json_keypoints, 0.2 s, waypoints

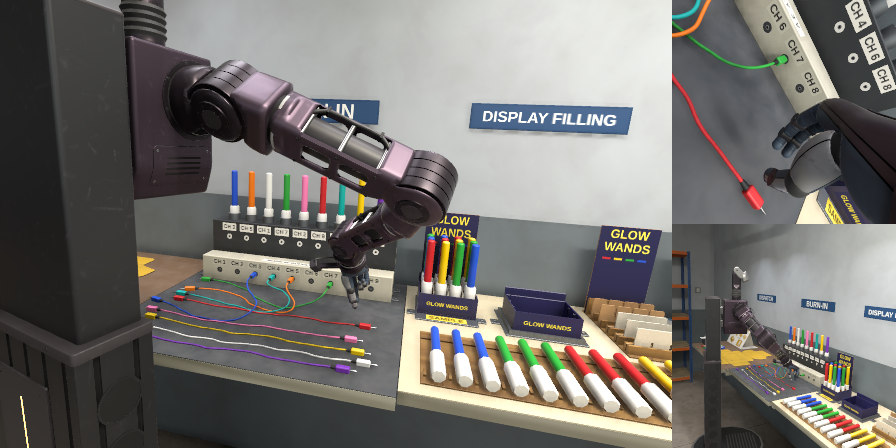R 396 -249 59, 9 -21 -97, 90 44 -1, 19, tips 13 24 104, 20 55 105, 5 55 105, -8 34 56, -18 33 50. Base. Camera -379 -569 421, 88 43 -20, 45 -89 5
{"arm": {"points": [384.8, -223.5, 175.5, 378.0, -257.2, 58.9, 413.1, -240.0, 58.5], "thumb": [12.5, 23.7, 104.1], "index": [19.5, 55.4, 104.9], "middle": [5.4, 55.3, 104.7], "ring": [-8.0, 34.1, 55.6], "little": [-17.6, 32.8, 49.8]}, "base": [0.0, 0.0, 0.000]}

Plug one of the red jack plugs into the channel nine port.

{"arm": {"points": [384.4, -253.3, 172.0, 372.8, -286.8, 55.7, 410.1, -274.6, 55.1], "thumb": [12.4, 23.6, 104.1], "index": [19.5, 55.3, 104.8], "middle": [5.4, 55.2, 104.8], "ring": [-8.1, 34.1, 55.7], "little": [-17.1, 32.8, 49.6]}, "base": [0.1, 0.0, 0.000]}
